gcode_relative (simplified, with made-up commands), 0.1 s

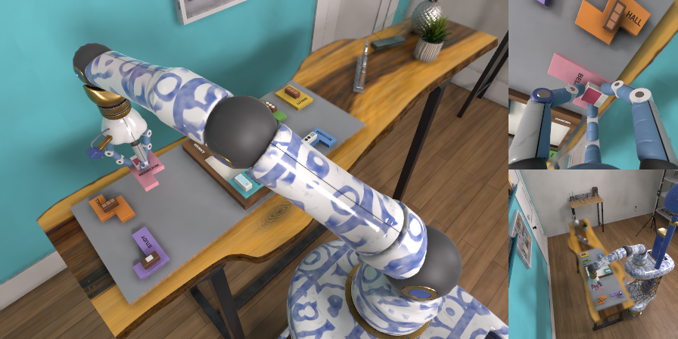R 632 200 91, 0 0 -100, 100 -3 0, 28, tips 0 -22 144, 20 10 145, -19 10 145. Base. Camera 65 325 658, 49 -41 -77, -66 -75 -2

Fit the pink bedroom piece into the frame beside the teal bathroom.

G91 G1 X-9.0 Y-11.2 Z0.3 A0.0 B0.0 C4.1 S13.0
